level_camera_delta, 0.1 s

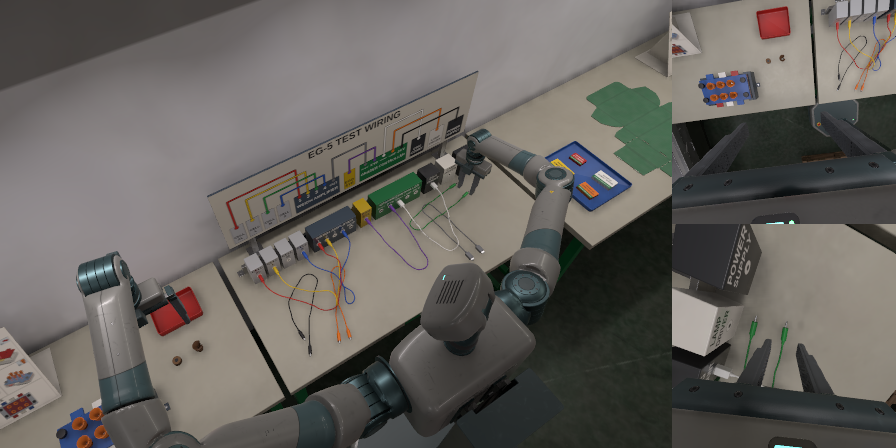R 463 1452 1179, 1 100 0, 73 -1 -69, 44. L -438 970 394, 0 100 0, 85 0 53, 128. Base. Camera 1513, -3 82 57, 100 4 0

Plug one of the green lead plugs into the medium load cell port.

R500503500500501500500 L500500500 B500500500
